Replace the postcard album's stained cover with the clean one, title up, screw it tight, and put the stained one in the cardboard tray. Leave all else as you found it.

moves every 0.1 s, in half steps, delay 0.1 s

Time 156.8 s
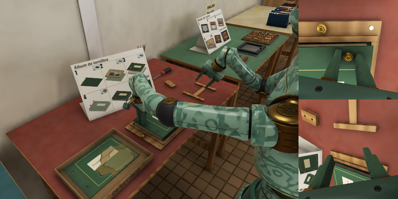C535 R564650503455585527573553456054e644651490 L484670450500600500435500576026e513605385

L500498500500390500500
L501498497500390500500e499486503
L502500499500390500500
L502498499500390500500
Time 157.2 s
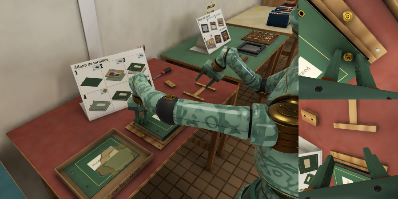C535 R564650503455585527573553456054e644651490 L484670450500600500400500505026e513602385

L502500499499392498500
L500498500499392498500e502484506
L500498500500390500500
L501498497498390501500
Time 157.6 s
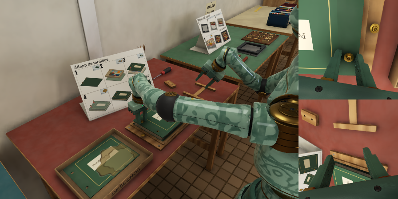C535 R564650503455585527573553456054e644651490 L484670450500600500428500431026e513600386

L501498497498390501500
L500498500500390500500
L502500499500392500500
L502500499500392500500e502482506
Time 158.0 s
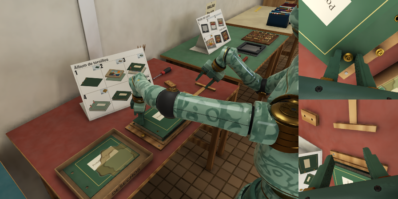C535 R564650503455585527573553456054e644651490 L484670450500600500501500400026e513597387

L502498499500390500500
L500498500498398501500
L500498500500436500500
L500498500500476500500
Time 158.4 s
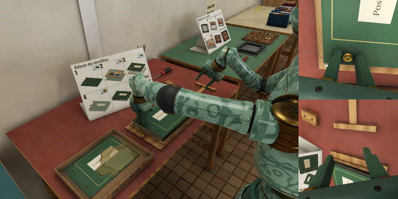C535 R564650503455585527573553456054e644651490 L484670450500600500572500431026e514594388

hold
L501500497
hold
hold
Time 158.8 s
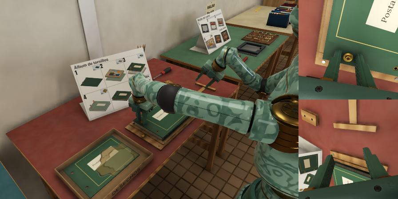C535 R564650503455585527573553456054e644651490 L484670450500600500579500439026e514594388

hold
hold
hold
L502498499
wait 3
L499498498500500500474
hold
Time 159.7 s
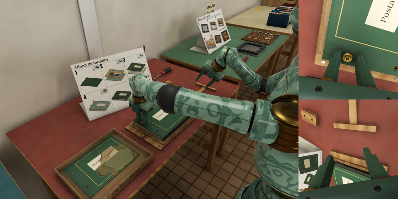C535 R564650503455585527573553456054e644651490 L484670450500600500579500439026e514594388

hold
L502498499
L502498499500526500500
L502498499500570500500
